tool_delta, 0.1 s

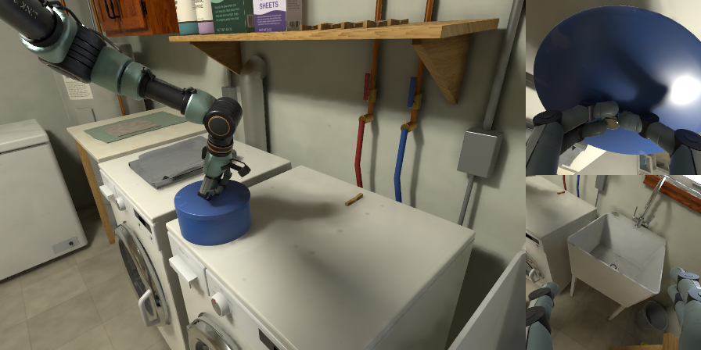R 159 179 -166, 51 54 67, 86 -35 -37, 126, tips 0 -75 146, 12 74 147, -12 74 147. L -156 393 731, -26 93 28, -43 15 -89, 5, tips 0 14 130, 12 -3 131, -12 -15 131. Camera 492, -3 43 90, 100 6 0

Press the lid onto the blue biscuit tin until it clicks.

R500500500500500500500 L502501504500501500495t500493496i500500500m500513492
